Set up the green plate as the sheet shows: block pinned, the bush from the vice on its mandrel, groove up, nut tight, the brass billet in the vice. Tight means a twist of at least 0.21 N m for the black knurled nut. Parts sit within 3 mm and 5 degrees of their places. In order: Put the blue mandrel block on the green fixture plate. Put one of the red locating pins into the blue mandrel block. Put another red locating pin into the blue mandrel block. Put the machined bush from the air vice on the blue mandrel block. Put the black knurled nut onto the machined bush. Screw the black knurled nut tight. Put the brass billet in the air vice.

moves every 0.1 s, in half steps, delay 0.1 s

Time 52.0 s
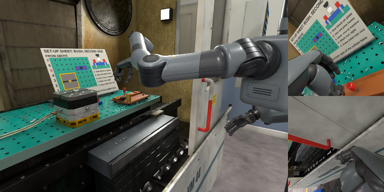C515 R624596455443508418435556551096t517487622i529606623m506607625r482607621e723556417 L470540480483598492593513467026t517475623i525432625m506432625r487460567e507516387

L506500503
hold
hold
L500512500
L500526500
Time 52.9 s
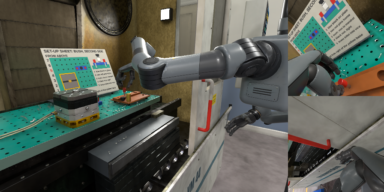C515 R623596455444508418435556551096t517487622i529606623m506607625r482607621e723556418 L472548480483598492594514468026t517475623i525432625m506432625r487460567e507518387

L500514500
hold
L500500500
hold
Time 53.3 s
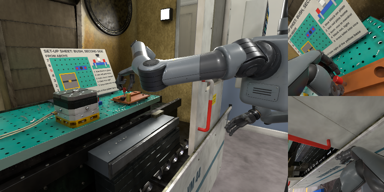C515 R624596455443508418435556551096t517487622i529606623m506607625r482607621e723556418 L472551480483598492594514468026t517475623i525432625m506432625r487460567e507520386

Lt500498500i500504499m500504499
Lt500496500i499506499m500506499
Lt500496500m500505500
Lt500496500i500504500m500504500
Lt500496500i500503500m500504500
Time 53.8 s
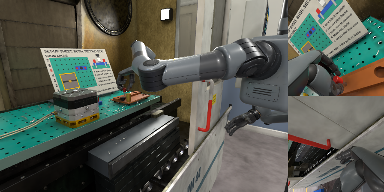C515 R624596455443508418435556551096t517487622i529606623m506607625r482607621e723556417 L472551480483598492594514468016t517471623i525438624m506438624r487460567e507520386

Li500503500m500505500
Lt500501500m500505500
Lt500497499i500501500m500501499
Lt501490497i500502499m500502498r500500498
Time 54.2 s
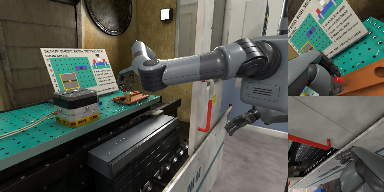C515 R624596455443508418435556551096t517487622i529606623m506607625r482607621e723556417 L472551480483598492594514468012t517470624i525441624m506442625r487460567e507519386

Lt501485496i500504499m500503498r500500497
L500498500t501489497r500500497
L500488500i500505498m500505498r500500497
L500472500i500506498r500500497e499496508
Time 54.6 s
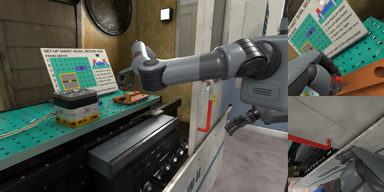C515 R623596455443508418435556551096t517487622i529606623m506607625r482607621e723556417 L472551480483598492594514468010t517467623i525440625m506441624r487460564e507519386

L500448500r500500497e498488512
L498432498r500500497e497480508
L477430483500500498500t500490497r500500497
L453444464r500499497
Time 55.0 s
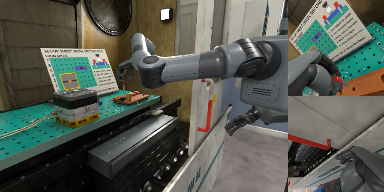C515 R624596455444508418435557551096t517487622i529606623m506607625r482607621e723556417 L471540480483598492594513468010t517467623i525440624m506441624r487460560e507517388

L432468449t501489497i499506498m500506497
L421488438r500499499
L414500435t501488497i499507498r500499499
L415500437t501487496r500499499e503494465
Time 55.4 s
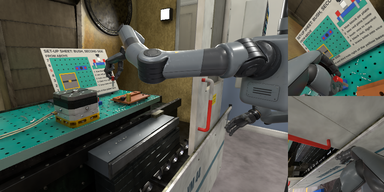C515 R623596455443508418435556551096t517487622i529606623m506607625r482607621e723556418 L456534468484598492594512468010t517467623i525440624m506441624r487459557e506512381

L417498439500500500500r500499499e504496469
L419498436e503494477
L419500436500500500500r500499500
L423506440
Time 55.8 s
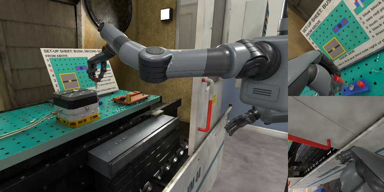C515 R623596455443508418435556551096t517487622i529606623m506607625r482607621e723556417 L437534454485599491594511468009t517467623i525440624m506441624r486458556e507510373

L441520456500498500500
L462540473
L482556488
L495558497
